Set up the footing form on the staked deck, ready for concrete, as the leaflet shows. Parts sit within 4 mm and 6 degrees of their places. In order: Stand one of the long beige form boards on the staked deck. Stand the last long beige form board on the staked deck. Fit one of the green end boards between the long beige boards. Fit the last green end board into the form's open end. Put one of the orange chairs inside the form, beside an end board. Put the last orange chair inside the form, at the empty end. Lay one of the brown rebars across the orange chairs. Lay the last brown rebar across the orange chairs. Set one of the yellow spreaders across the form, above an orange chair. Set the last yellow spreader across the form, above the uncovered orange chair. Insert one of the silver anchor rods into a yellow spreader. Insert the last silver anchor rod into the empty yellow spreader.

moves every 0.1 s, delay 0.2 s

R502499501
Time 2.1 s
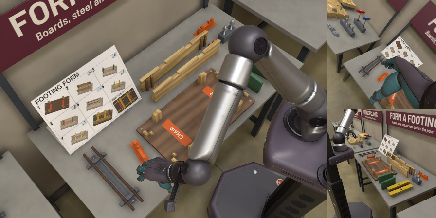C558 R491756340500600500410500544096t515488623i521606624m504606625r487607622l472604602e553659398

hold
Ri501500500r500489501l500498501
Ri502500500m501500500r500458494l502476507
R501499500i502500500m502500500r502437467l506446496
Rm502500500r503449447l507439468
Rr502477457l505461455
Rl501489465
Rr500500496l500501484
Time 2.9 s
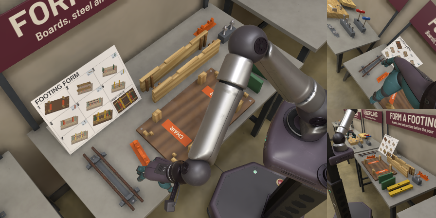C558 R491756340500600500410500544096t515488623i523605624m506606625r489543591l477550598e553659398

Rr500500498
Rr500501495l501500497 B500497495
Rr500501496 B500488482
Rr500500498 B501475465
Rr500500499 B501464449
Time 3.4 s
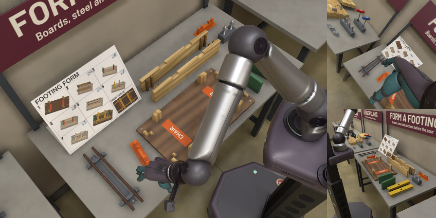C558 R491756340500600500410500544096t515488623i523606624m506606625r490540569l479539561e553659399

B500456439
B500453433
B500453433
B500457438
B499465449
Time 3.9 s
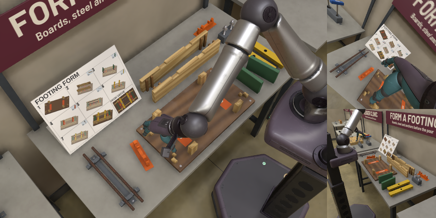C558 R495756384500600500420500560096t515488623i523606624m506606625r490540566l479539560e566659430

B500475463
B500487480
hold
hold
hold
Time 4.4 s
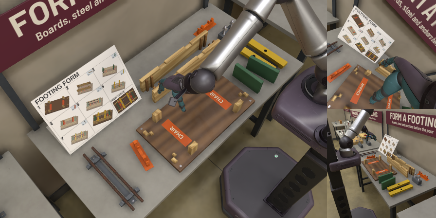C558 R505755421500600500431500573096t515488623i523606624m506606625r490540566l479539560e583659454

hold
hold
hold
hold
hold
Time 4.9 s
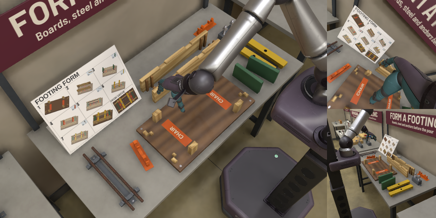C558 R504756420500600500431500572096t515488623i523606624m506606625r490540566l479539560e582659453

R502503512t500506501i500491501m500493500
R503508525t500512501i500485501m500488500
R505515542t500513501i501486501m500488500
R506519553t500513500i501489500m500488500
R506522561t500512500i500489500m500488500
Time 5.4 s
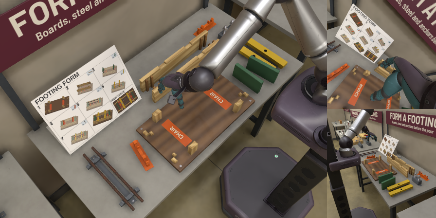C558 R505757424500600500431500573084t515497624i523593626m506597625r490540566l479539560e583660455

R506523564t500513500i500490500m500488500
R506524565t500513500i500489500m500488500
R506524565t500511500i500489500m500488500
R506524565t500509500i500494500m500493500
R506524565t500502500i500496500m500495500
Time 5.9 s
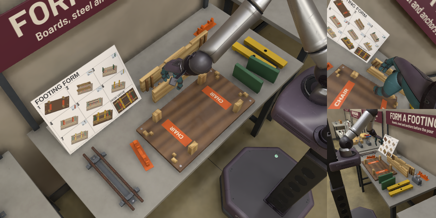C558 R506767449501600500431500572047t515516624i524577626m506579625r490540566l479539560e589661465

R506523566t500502500m500497500
R507524566t500502499i500496499m500497499l500501499
R507524566t501512497i499493498m500493498r500500498l500501498e512520528
R507525565t500503500i500498500m500498500r500500499l500501500e511523528
R506526565t500508499i499497500m500496500r500500498l500500499
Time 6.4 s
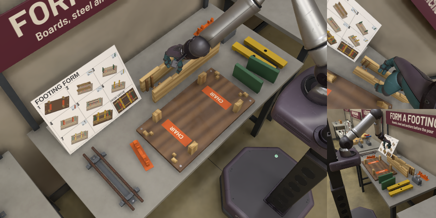C558 R508777476501600500431501572033t515523624i524569625m506571625r490540566l479539559e594667476

R506527564t499495502i500504501m500503501r500500501l500499501
R506528563
R506530562t500494501
R506533560
R505536556
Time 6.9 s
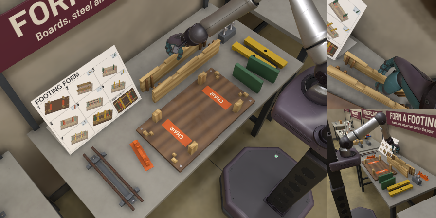C558 R510788503501600500431501572031t515524625i523570625m506570625r490540566l478539559e598677487

R504536544
R503533531
R503522517
R502511507
hold
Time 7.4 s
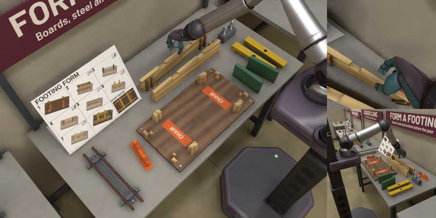C558 R512803522501600500431501572033t515523624i523570625m506570625r490540566l478539560e598690494

hold
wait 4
R502498499
hold
hold
hold
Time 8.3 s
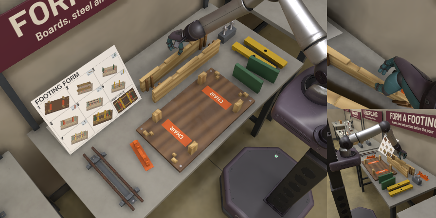C558 R512804523500600500431500572033t515523624i523570625m506570625r490540566l478539560e597692494

R501507500
R501515501e498515504
R501524501
R501527500500500501500
R501526500
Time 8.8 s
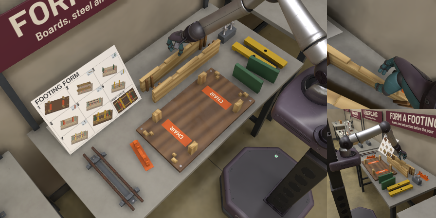C558 R512807523500600500431500572033t515523624i523570625m506570625r490540566l478539560e597694495

R501522499
R501514499
hold
hold
Rt500507500i500494500m500494500
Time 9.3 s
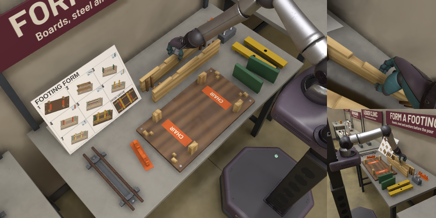C558 R512816523500600500431500572033t515523624i523570625m506570625r490540566l478539560e595702496

Rt500512500i500488500m500488500
Rt500505500i500496500m500497500
Rt501511497i500495498m500495498r500500499l501501499
Rt502523491i498490496m500491495r500500497l501501498
Rt504535483i498483493m499484492l501500497
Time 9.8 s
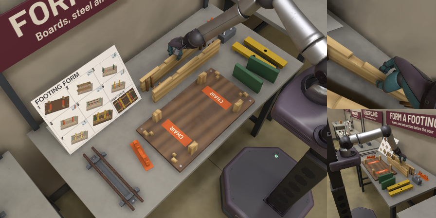C558 R512817523500600500431500572018t515530625i523563626m506564625r490540566l478539560e595702496

Rt504534483i497482493m499483492r500500497l501500497
Rt504534483i497481493m499482492r500500497
Rr500500497l500500498
R501499500r500500497l500500498
Rl500500498
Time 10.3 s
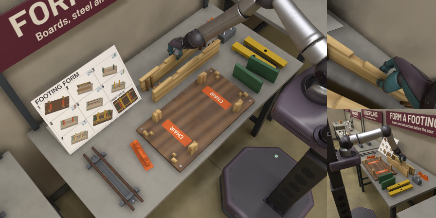C558 R512817523500600500431500572013t515535623i522562625m506562624r490540561l479539556e595702496

Rt505534483r500501497l500501498
hold
R501493500
R501482499r500501499l500501498
R501466500
R501449499e511465496
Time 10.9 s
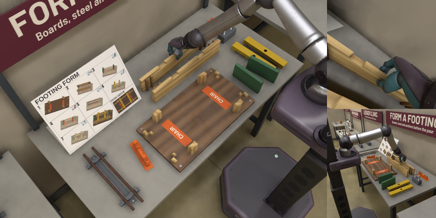C558 R512816523500600500431500572013t515534623i522562625m506562625r490541558l478540553e595702496

R502439496t504534483r499501499l500501499
R503435491
R505442479
R507454462
R509469448
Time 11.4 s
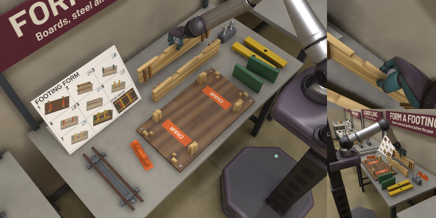C558 R512796522499600500431499572013t515534623i522562625m506562625r490542556l478542551e600688494

R510482438
R511491435e496481485
R512496433
R512498434
R512500434
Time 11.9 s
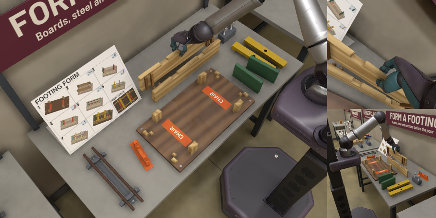C558 R515786500499600500431499572013t515534623i522562625m506562625r490542556l478542550e601674487

R511502434
R511505435
R510509443e480507490
R509514455
R507514470t503533483m499483491r500501500
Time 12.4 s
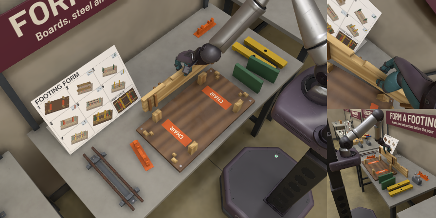C558 R519787473499600500431499572013t515534623i522562625m506562625r490542556l478542550e596670481

R504509485
hold
hold
hold
hold
